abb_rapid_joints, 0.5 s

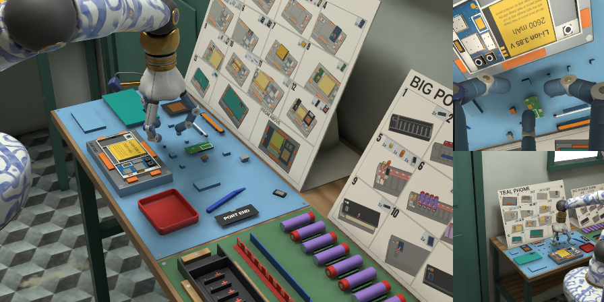R joints -105 -58 -102 112 -62 69 2, 456 -149 60, 0 1 -100, 90 44 0, 44, tips 0 -32 136, 25 14 134, -25 14 133. Torso joints 479. Base. Camera -206 -1054 717, 57 62 -53, 73 -68 0
MoveAbsJ [-105.3,-57.8,-101.7,111.7,-62.0,69.1,1.9], vmax, fine, tool0;
g_MoveTo 44.0;
Set_thumb [0.0,-32.4,135.7];
Set_index [25.0,14.4,133.6];
Set_middle [-24.8,14.5,133.4];
Set_torso [479.3];
Set_base [0.0,0.0,0.0];

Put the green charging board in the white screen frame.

MoveAbsJ [-113.6,-58.2,-111.4,100.2,-59.4,66.1,29.7], vmax, fine, tool0;
g_MoveTo 31.5;
Set_thumb [0.0,-28.0,132.8];
Set_index [24.8,13.8,133.0];
Set_middle [-24.6,14.5,133.0];
